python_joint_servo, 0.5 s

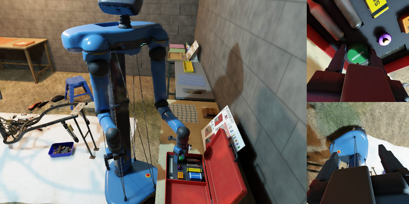R joints 18 -20 127 0 -106 2, 299 -285 95, 0 0 -100, -34 -94 0, 94. L joints -19 11 85 0 -95 18, 484 74 34, 0 0 -100, -2 -100 0, 54. Torso joints 801. Base. Camera 1003 -642 980, -64 58 -51, 66 75 2
right.servo_j([0.314, -0.356, 2.221, 0.002, -1.857, 0.035])
right.gripper.move(0.094)
left.servo_j([-0.339, 0.186, 1.480, 0.001, -1.664, 0.318])
left.gripper.move(0.054)
torso.move(0.801)
base.move(0.000, 0.000, 0.000)

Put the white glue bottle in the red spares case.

right.servo_j([0.311, -0.357, 2.222, 0.001, -1.857, 0.037])
left.servo_j([-0.272, 0.151, 1.695, 0.001, -1.844, 0.251])
